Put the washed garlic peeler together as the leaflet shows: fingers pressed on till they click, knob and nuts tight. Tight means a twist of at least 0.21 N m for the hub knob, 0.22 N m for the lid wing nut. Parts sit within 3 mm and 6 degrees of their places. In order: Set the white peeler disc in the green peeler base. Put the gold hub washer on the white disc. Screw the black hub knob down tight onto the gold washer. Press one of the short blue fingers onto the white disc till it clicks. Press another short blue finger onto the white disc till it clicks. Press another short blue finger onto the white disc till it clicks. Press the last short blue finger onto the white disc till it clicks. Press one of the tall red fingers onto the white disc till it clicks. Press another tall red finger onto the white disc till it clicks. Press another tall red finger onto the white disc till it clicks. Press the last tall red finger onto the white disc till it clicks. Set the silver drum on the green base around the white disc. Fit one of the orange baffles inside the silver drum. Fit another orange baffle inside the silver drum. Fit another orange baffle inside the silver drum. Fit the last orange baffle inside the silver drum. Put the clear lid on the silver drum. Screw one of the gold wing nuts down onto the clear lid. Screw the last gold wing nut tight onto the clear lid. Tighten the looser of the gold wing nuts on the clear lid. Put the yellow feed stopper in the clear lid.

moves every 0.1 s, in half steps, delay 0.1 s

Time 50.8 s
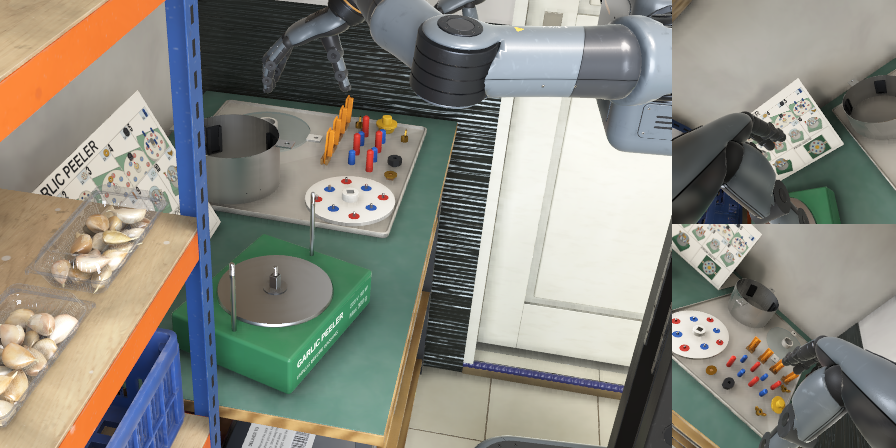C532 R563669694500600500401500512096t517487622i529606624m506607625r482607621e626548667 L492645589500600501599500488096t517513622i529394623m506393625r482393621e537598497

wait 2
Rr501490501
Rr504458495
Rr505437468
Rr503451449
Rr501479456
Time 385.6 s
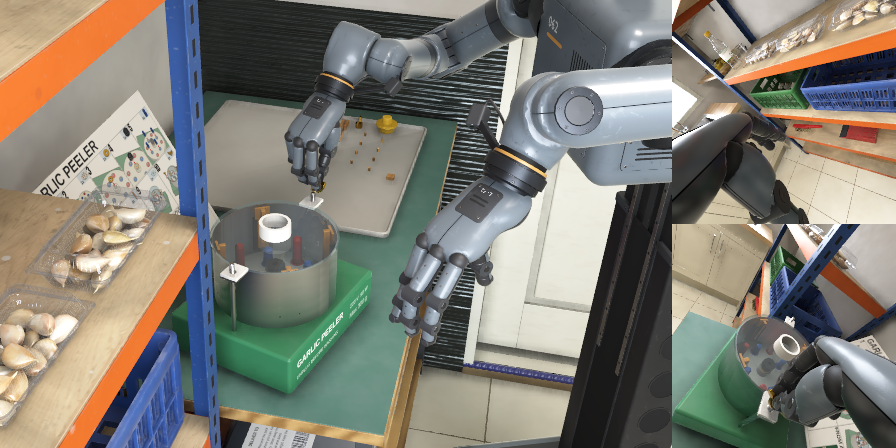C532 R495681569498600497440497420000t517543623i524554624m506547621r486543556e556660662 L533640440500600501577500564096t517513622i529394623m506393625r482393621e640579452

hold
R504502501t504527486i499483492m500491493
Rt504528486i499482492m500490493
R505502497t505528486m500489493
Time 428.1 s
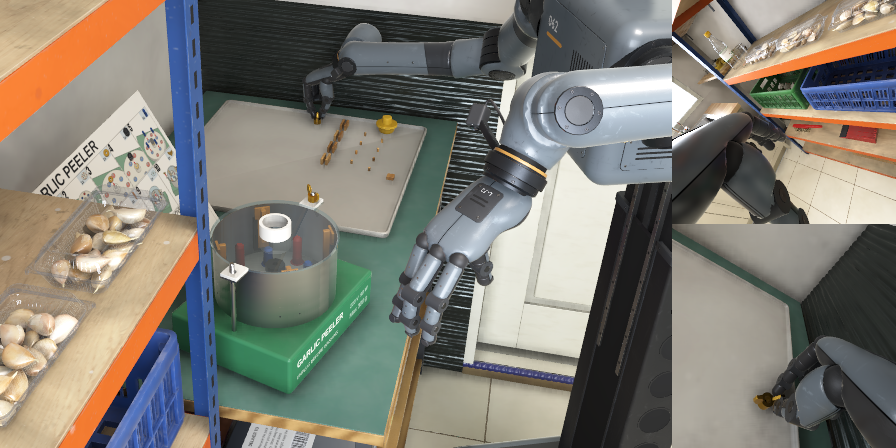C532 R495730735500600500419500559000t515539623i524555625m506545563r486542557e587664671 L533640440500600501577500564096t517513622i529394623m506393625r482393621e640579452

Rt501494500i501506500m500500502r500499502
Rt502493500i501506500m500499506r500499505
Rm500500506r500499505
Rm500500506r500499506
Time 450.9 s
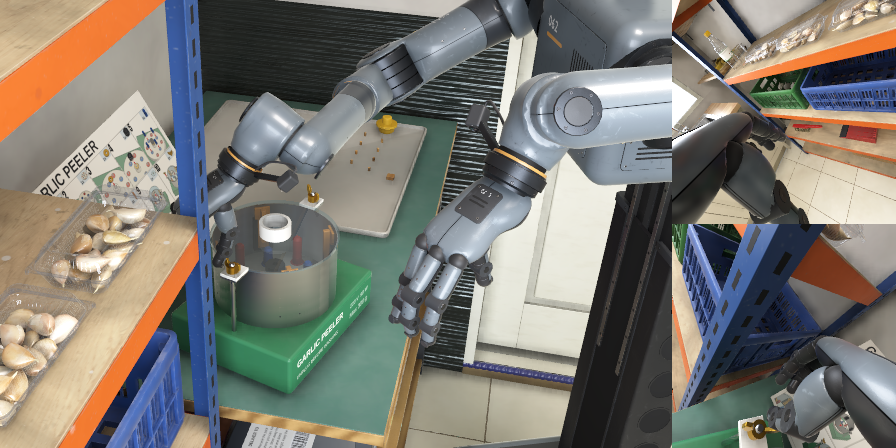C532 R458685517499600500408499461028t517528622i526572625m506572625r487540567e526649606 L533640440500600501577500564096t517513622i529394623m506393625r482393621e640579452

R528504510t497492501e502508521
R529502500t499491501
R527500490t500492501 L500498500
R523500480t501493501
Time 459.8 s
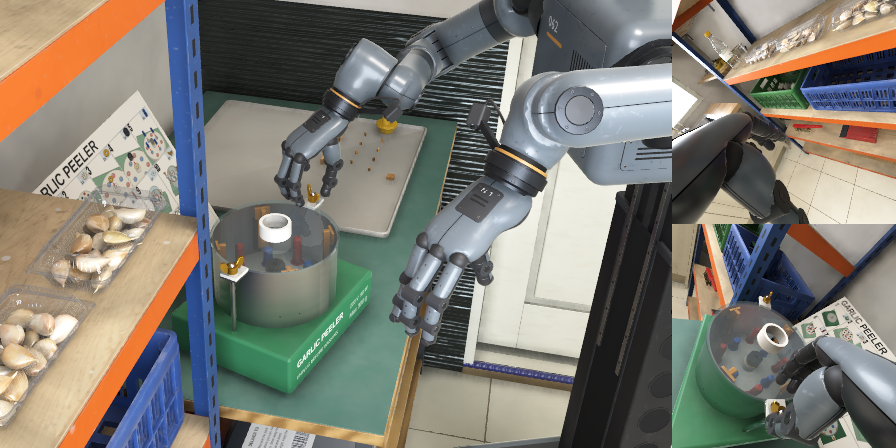C532 R494685565500600500414500449035t516521624i526572625m506572625r487540567e551659659 L533640441500600501577500564096t517513622i529394623m506393625r482393621e640579452

hold
hold
R494500489
R488502479
R482502480
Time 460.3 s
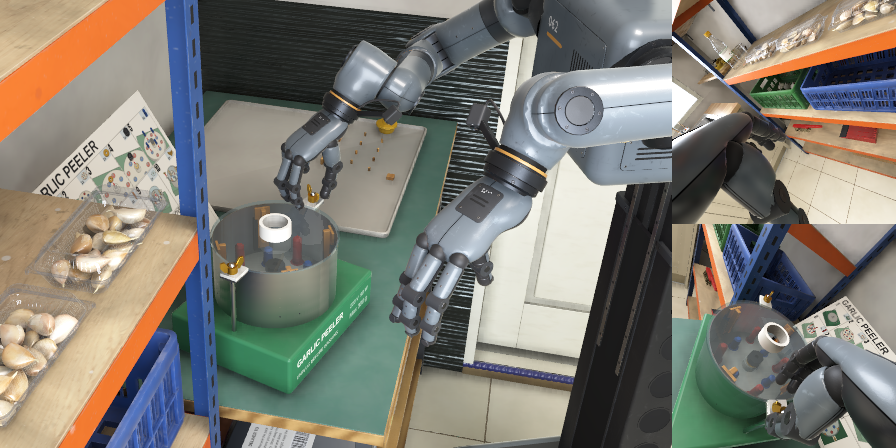C532 R493685564500600500414500449035t516521624i526572625m506572625r487540567e549660656 L533640441500600500577500564096t517513622i529394623m506393625r482393621e640579452

R478500487
R477500493t501505500
R478500499t502509499
R479500503t501512499
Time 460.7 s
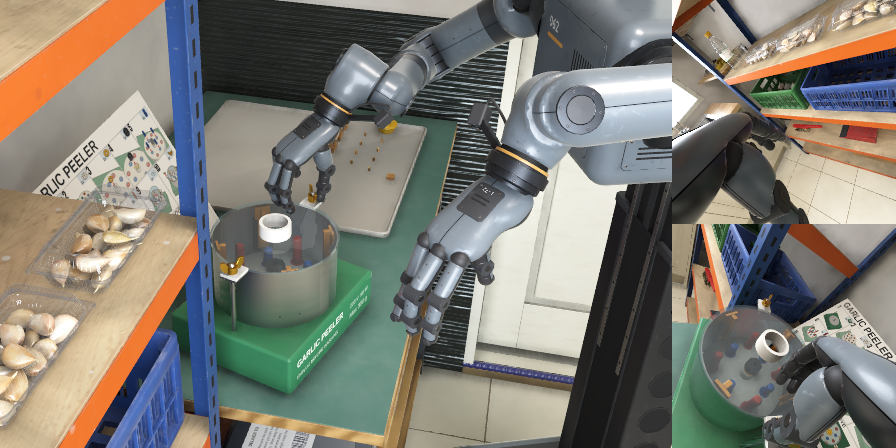C532 R490685561500600500414500449043t516513624i526572625m506572625r487540567e547660654 L533640441500600500577500564096t517513622i529394623m506393625r482393621e640579452

R481502504t500514499
R483502504t498516498
R485500505t497518498
Rt497520497
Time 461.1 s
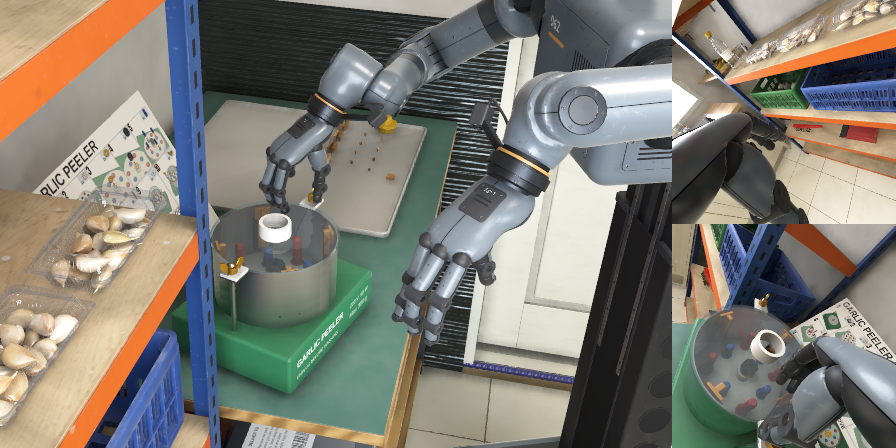C532 R488685562500600500414500449044t520512624i526572625m506572625r487540567e546660654 L533640440499600501577500564096t517513622i529394623m506393625r482393621e640579452

R487502505t496521497
R487502505t496523496
Rt495523496
Rt495524495
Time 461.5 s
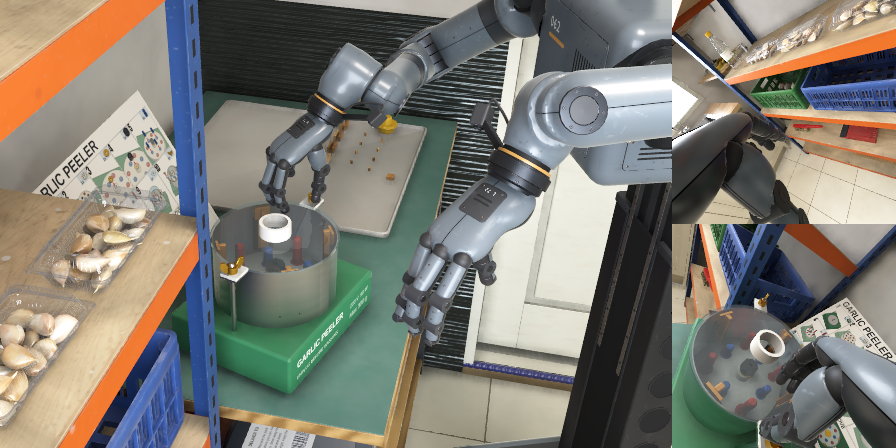C532 R488685562500600500414500450041t520515624i526572625m506572625r487540567e547660654 L534640440499600501577500564096t517513622i529394623m506393625r482393621e640579452

Rt494524495
hold
Rt494524495
R482500506t494524494
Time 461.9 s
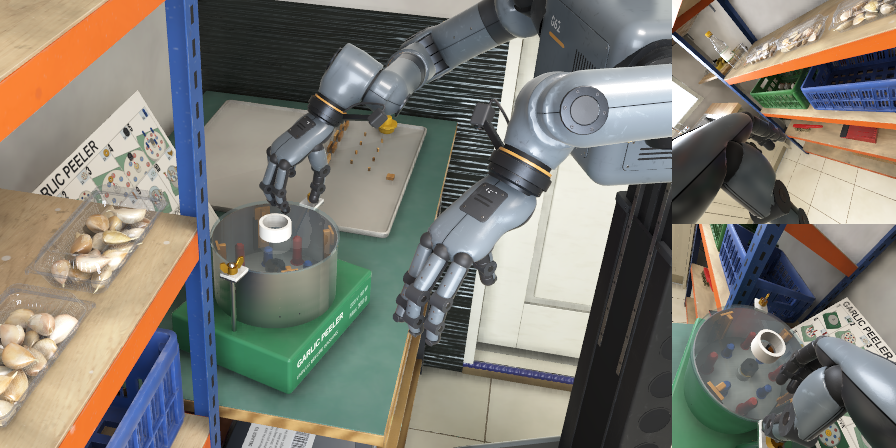C532 R489685562500600500414500450038t519518624i526572625m506572625r487540567e547660654 L534640440499600501577500564096t517513622i529394623m506393625r482393621e640579452

R477500509
R475500513t494524494
R474500515
R474500517502498502500t493524494
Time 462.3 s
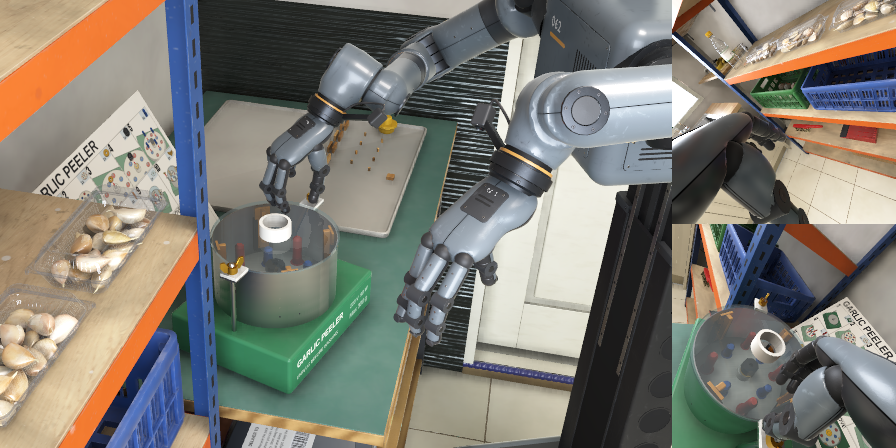C532 R489685562501600499414500450037t519519624i526572625m506572625r487540567e547660654 L534640440499600501577500564096t517513622i529394623m506393625r482393621e640579452

Rt492525493
R476500517
Rt490525493
L489502504
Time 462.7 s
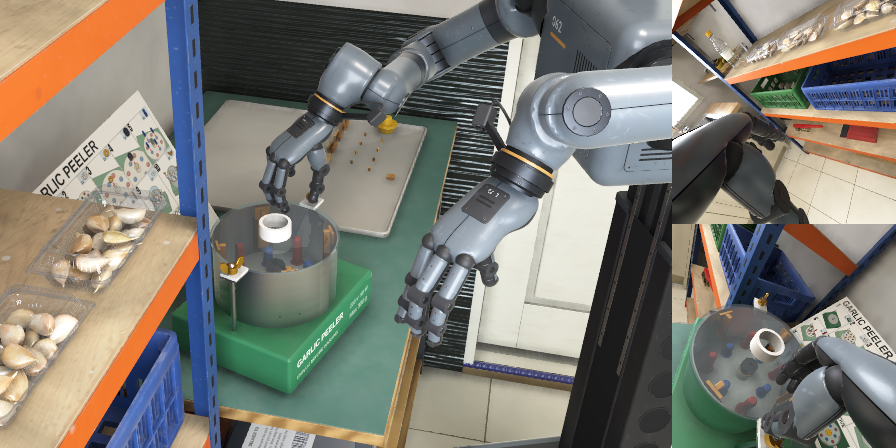C532 R488685562501600499414500450036t521520624i526572625m506572625r487540567e547659655 L534640440499600501577500564096t517513622i529394623m506393625r482393621e641579452

Rt489525493
hold
L490500506
hold
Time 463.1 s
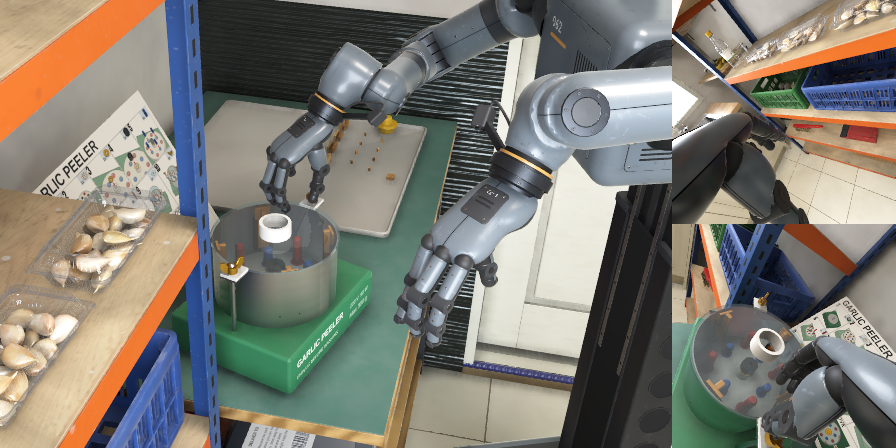C532 R489685563501600499414500450035t521521624i526572625m506572625r487540567e547659655 L534640440499600501577500564096t517513622i529394623m506393625r482393621e640579452

R477500509
R484500500
R493500496 L491502502
R501500496
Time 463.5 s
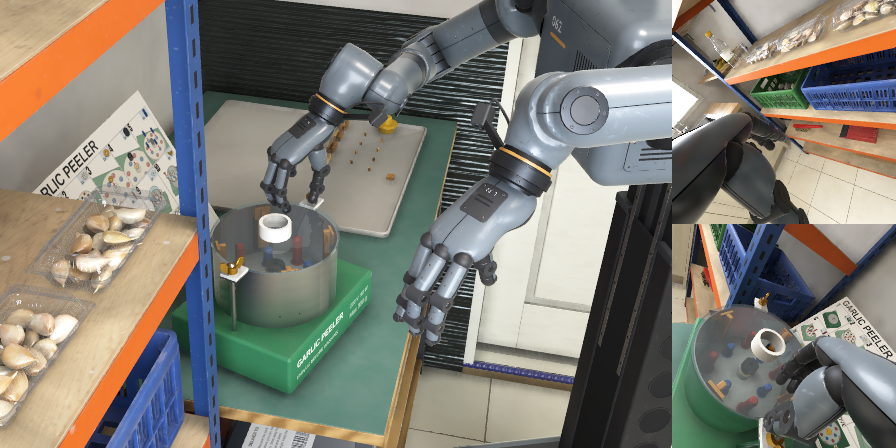C532 R489686562501600500413501450033t517523624i526572625m506572625r487540567e547660654 L533640441499600501577500564096t517513622i529394623m506393625r482393621e640579452

R504494499
R502486500t497517494
R498480502t498511496 L498500500
R497476503t497502499
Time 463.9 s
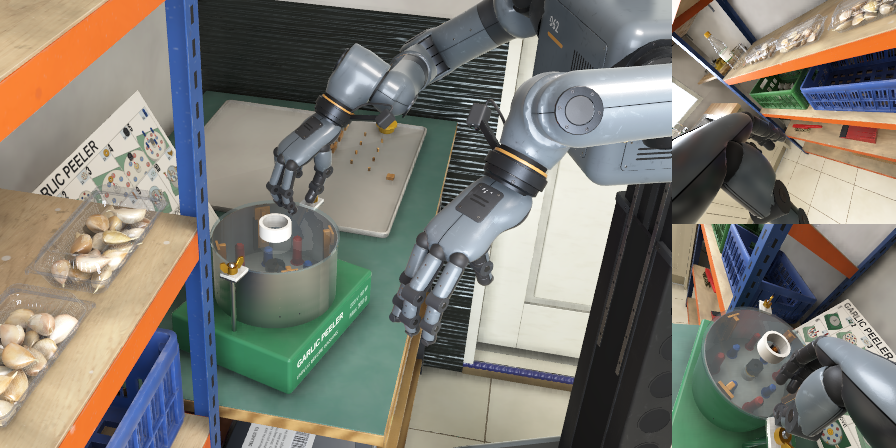C532 R491685561500600500414500450018t513538620i526572625m506572625r487540567e547660654 L533640441500600501577500564096t517513622i529394623m506393625r482393621e640579452

R502480502t503487504
R502490502t505482506
Rt505484504
Rt503490502
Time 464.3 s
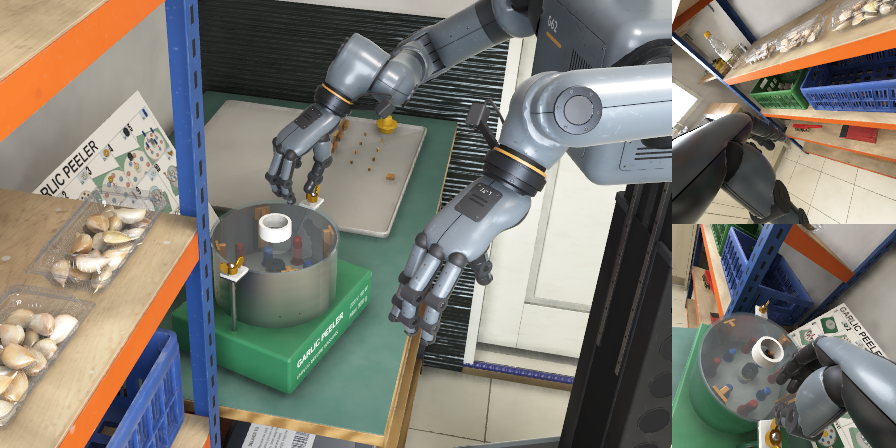C532 R491681561500600500414500449025t514531622i526572625m506572625r487540567e546659654 L533640441500600501577500564096t517513622i529394623m506393625r482393621e640579452

R500500500t502498501i500498500m500498500
R497492512500502500500t501499500i500499500m500499500
R494478529500506500500
R489476559500512500500
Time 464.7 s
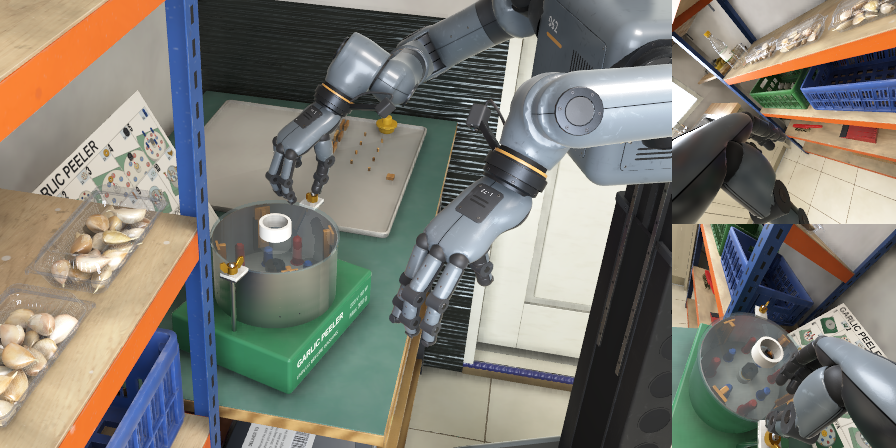C532 R490679563500600500413500450032t517523624i526571625m506571625r487540567e546658656 L533640440500600501577500564096t517513622i529394623m506393625r482393621e640579452

R481486594500518500500e538476560
R478498616500522500500
R479504620500524500500
R481508621500526500500
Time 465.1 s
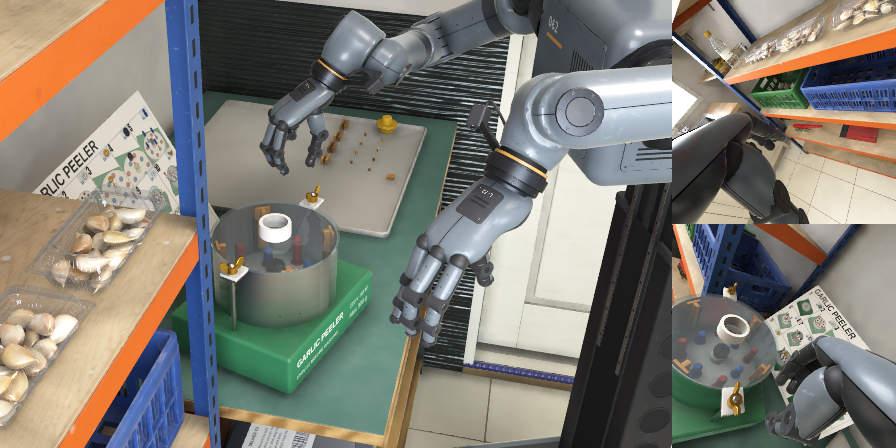C532 R487677581499600500408499461032t517522623i526571625m506571625r487540567e554654666 L533640440500600501577500564096t517513622i529394623m506393625r482393621e640579452

R483510621500526500500
R486512620500526498500
R488514620502526500500
R494514621502526500500
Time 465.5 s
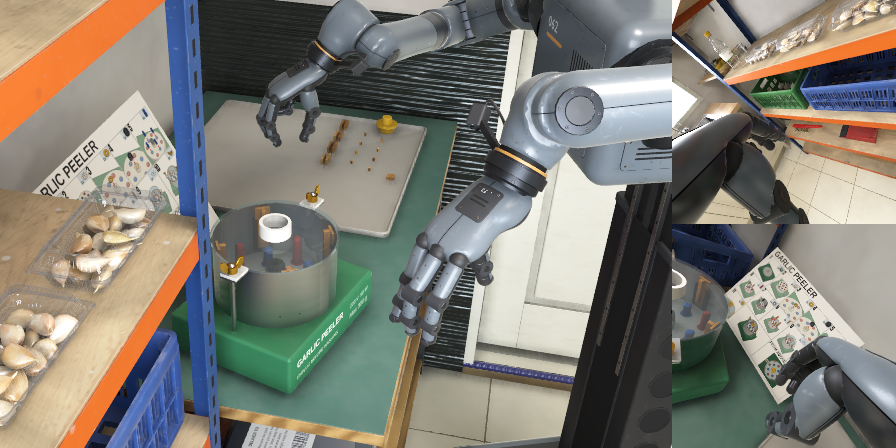C532 R483679607500600499402500479032t517522623i526571625m506571625r487540567e569649677 L533640440500600501577500564096t517513622i529394623m506393625r482393621e640579452

R497514622502528500500
R502516621502528500500
R508520621500528500500
R517522618500530500500
